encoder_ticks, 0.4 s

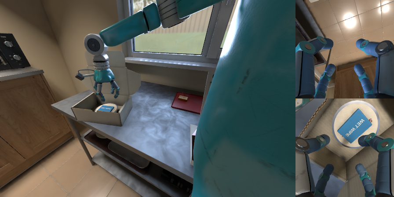R joints 74 56 -88 82 91 -68 108, 520 -316 120, 1 0 -100, 38 -93 0, 63, tips 0 -39 122, 37 0 122, 0 37 123, -37 0 122. L joints 84 51 -75 127 88 -86 34, 349 141 248, 7 0 -100, -52 85 -4, 52, tips 0 33 123, 33 0 123, 0 -33 123, -33 0 123. Torso joints 506. Base. Head -56 30. Camera 127 -75 344, 48 -72 -50, -83 -56 0
2888,2689,1051,2977,3087,1274,3272,63,0,-39,122,37,0,122,0,37,123,-37,0,122,3004,2632,1200,3494,3046,1072,2437,52,0,33,123,33,0,123,0,-33,123,-33,0,123,506,0,0,2048,1411,2390

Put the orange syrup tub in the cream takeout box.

2853,2883,1024,3303,3005,1317,3478,70,0,-42,124,42,0,123,0,42,124,-42,0,123,3001,2631,1198,3494,3042,1074,2438,53,0,33,123,34,0,124,0,-34,123,-34,0,123,508,0,0,2048,1411,2390
